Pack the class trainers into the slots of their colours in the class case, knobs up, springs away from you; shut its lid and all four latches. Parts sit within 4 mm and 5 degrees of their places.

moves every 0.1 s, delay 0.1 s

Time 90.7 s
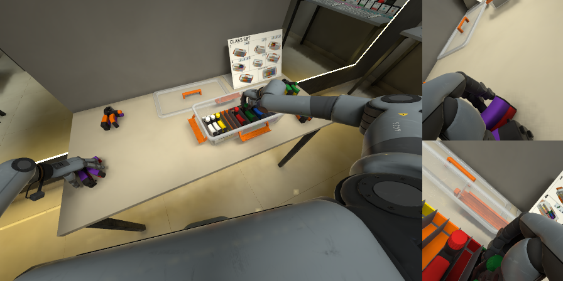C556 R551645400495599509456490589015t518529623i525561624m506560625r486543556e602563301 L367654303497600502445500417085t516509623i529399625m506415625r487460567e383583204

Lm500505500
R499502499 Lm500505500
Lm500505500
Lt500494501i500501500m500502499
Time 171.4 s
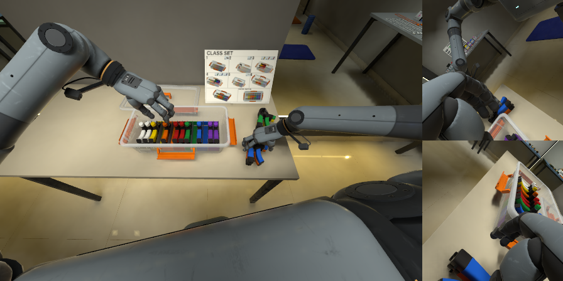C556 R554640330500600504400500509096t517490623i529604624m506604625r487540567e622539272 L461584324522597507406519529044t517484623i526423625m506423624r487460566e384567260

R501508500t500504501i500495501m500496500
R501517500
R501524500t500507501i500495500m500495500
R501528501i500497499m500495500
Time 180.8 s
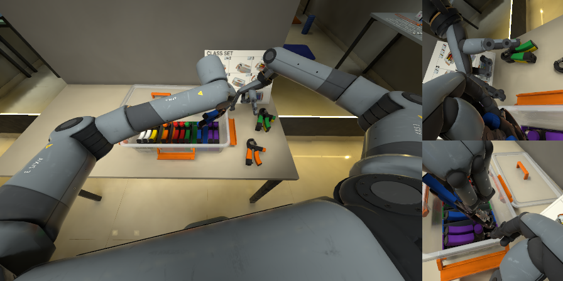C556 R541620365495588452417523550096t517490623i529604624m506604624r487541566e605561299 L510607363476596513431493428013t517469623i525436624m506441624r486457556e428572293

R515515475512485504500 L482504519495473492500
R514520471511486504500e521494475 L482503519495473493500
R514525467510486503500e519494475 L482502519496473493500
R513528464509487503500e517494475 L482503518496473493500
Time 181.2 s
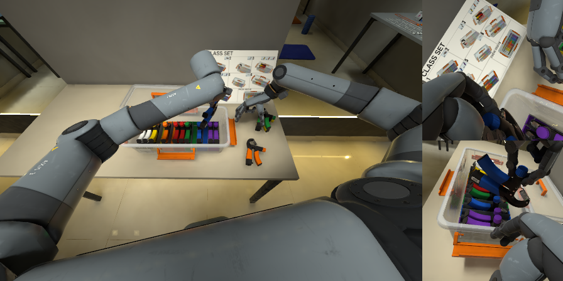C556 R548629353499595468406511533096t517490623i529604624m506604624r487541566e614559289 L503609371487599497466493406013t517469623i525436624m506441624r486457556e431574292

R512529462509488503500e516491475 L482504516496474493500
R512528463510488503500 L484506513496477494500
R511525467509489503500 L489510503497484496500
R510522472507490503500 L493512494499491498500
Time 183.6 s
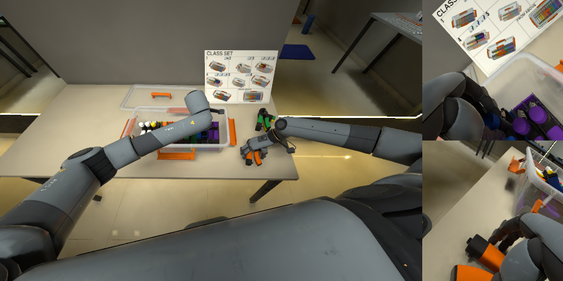C556 R555662330499599488400500508071t517501624i527588625m506590624r487541566e620564277 L494636368499600504496504400013t517469623i525437624m506441624r486457556e424592281

Rt499503500i500495500m500495500 L499517493507496500500
Rt500503500i500495500m500495500 L499514495505496499500
Rt500503500i500495500m500495500 L500511497503497500500
Rt500503500i500495500m500495500 L500507499
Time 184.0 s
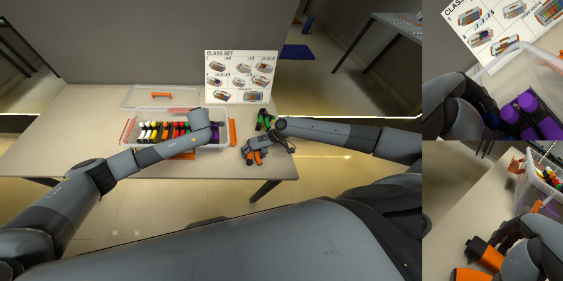C556 R555661331499599488400500508062t517505624i527583625m506584624r487541566e620564277 L493644366499599514502514401013t516469623i525437624m506441624r486457556e424596277

Rt500498500i500501500m500495500
Ri500501500m500495500 L500501499t506470488i499518494
R500500500m500495500
Rt501506500i500496500m500498500
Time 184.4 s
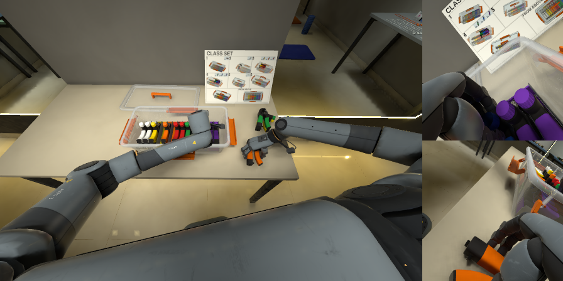C556 R555661331499599488400500508061t516503624i527583625m506579625r487541566e620564277 L493644366498599514503514401013t516469623i525436625m506441624r486457556e424597277

Rt501521499i499490499m500493498r500500498
Rt502533496i499484498m500487496r500500497
Rt502535495i499484498m500485495
Rt502536494i499481497m500482495r500500497
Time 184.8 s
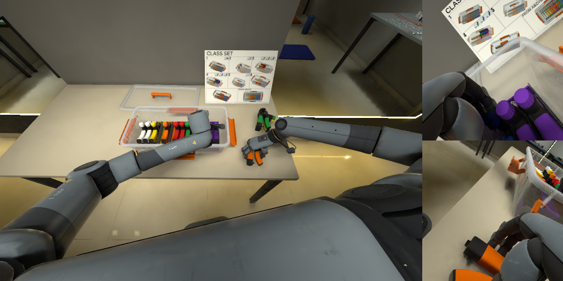C556 R555662331499599488400500508055t517507624i527580625m506578624r487541564e620564277 L493644366498599514502514401013t517469623i525436625m506441624r486457556e424597277

Ri498481497m500481495r500500497
Rt503534494
R500500500r500500497
Lt505475490i499516494m500512494
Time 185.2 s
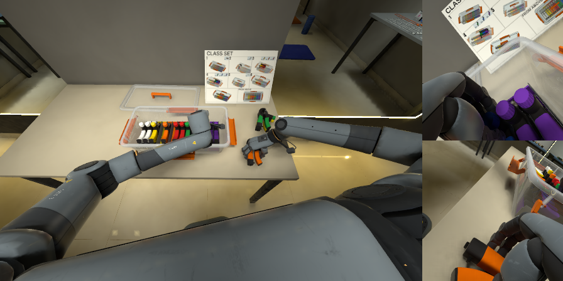C556 R555662331499599488400500508051t516509624i526578625m506576624r487541561e620564277 L493644366498599514502514401013t517469623i525436625m506441624r486457556e424597277

Lt502489497i499507498m500505498
R500498500r500501498 Lt500501500i500499500m500499500
R500493500 L500500500t500501500i500499500m500499500
R500487500 Lt500502500i500499500m500499500
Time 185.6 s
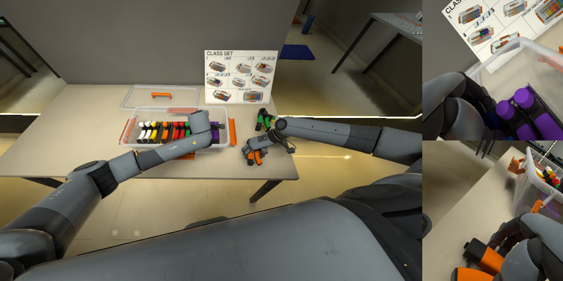C556 R555661331499599488400500508051t516509624i526578625m506576624r487541558e620563277 L493644366498599514503514401016t516470623i525435625m506439624r486457556e424597277

R500476500r500501499 Lt500502500i500498500m500498500
R500466499 L500499499t500504500i500496500m500495500
R500458499 L500495499t500511500i501491500m500488500r500501504
R500454499 L499490499t500513500i501490500m500486500r500503506
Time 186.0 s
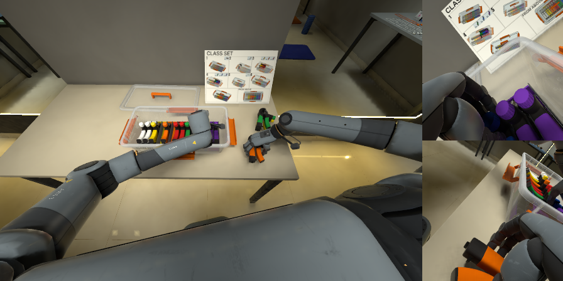C556 R555649330499599488400500508051t516509624i526577625m506576624r486542557e622553274 L494644366498599514503514401023t516473623i525431625m506435624r486457556e424597277

R499452500499501500500 L499478498t500509500m500490500r500501506
R498453501498502499500 L500466496501500500500r500501505e492490505
R494461503497505498500 L502460494502504501500i500500499r500501505e490487506
R488471506495509496500t504535494 L505460491503509503500e489486506
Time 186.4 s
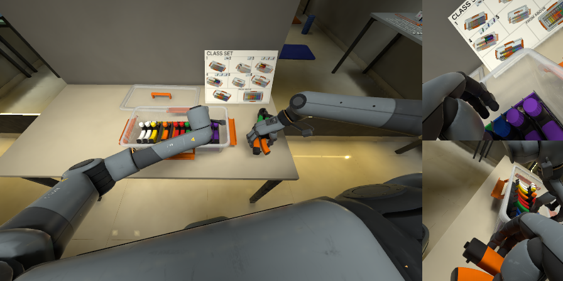C556 R554628331500599487401501511051t516509624i526577625m506576624r486542557e622541272 L494633364498599515502515401044t516484623i526422625m506423625r487459564e421593278

R482481510493514494500 L509466486505515506500
R478490513492518493500 L512474481508521509500
R476495514491519492500 L513480479510524510500
R474495514491520492500 L514481478510525509500
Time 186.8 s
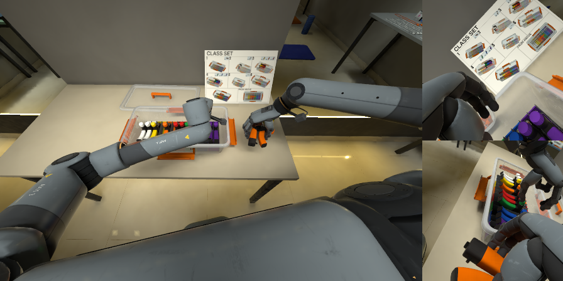C556 R546621335505597475406513532051t516509624i526577625m506576624r486542557e621546278 L498619358493596526474524406044t516484623i526423624m506423625r487460566e414588279

R474495514491521492500e489518524 L514481477509526509500
R475495514491521492500e486517525 L513481477509526510500
R476495514491520491500e484516526 L513481477509525510500
R476496513491520491500 L513482477509525509500
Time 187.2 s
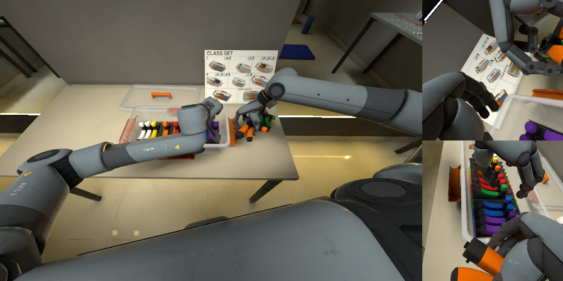C556 R535620341506591459423531556051t516509624i526577625m506576624r486542557e615555289 L504611348492590544437529428044t516484623i526423624m506423625r487460566e407581278

R476496513491521492500 L513482478509525509500e485477502
R476496514491521492500 L512481478510526510500e487472503
R476496514491520492500 L512480477510526510500e487471502
R476496513491520492500 L512480478509525509500e491469503
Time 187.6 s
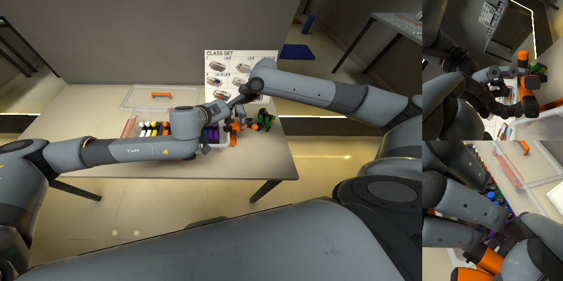C556 R524618346502583444449549571051t516509624i526577625m506576624r486542557e605560300 L510602339499581559411526463044t516484623i526423624m506423625r487460566e401570279

R476496513491521491500 L513481478509525509500
R477496513491520491500 L512483480509525509500
R478496512491519492500t505534494 L510491489507520508500
R480496511492517493500 L509501500505514506500
